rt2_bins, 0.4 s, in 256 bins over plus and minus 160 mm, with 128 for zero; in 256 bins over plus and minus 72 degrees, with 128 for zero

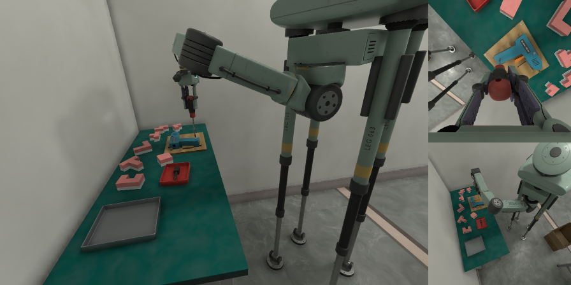R 343 -496 218, 0 0 -100, 31 -95 0, 31. Base. Camera 828 260 414, -57 -72 -41, -76 65 -7

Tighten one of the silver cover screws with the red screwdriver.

0 129 129 121 128 128 95 207 128 128 128
